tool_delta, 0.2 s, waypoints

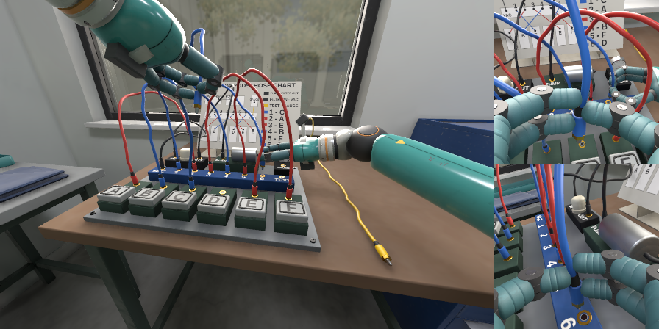R 35 150 417, -88 25 41, 44 13 89, 2, tips 0 -12 129, 12 5 130, -12 10 130. L -80 -5 303, 27 47 84, 94 4 -33, 1, tips 0 12 130, 12 -4 130, -12 -8 130. Base. Head 0 23. Camera 251, 0 39 92, 100 0 0

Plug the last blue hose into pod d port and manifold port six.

R500500499499499500498t500510493i500491495m500492495 L501501500500500500499t500488492i500509495m500508495 B501500500
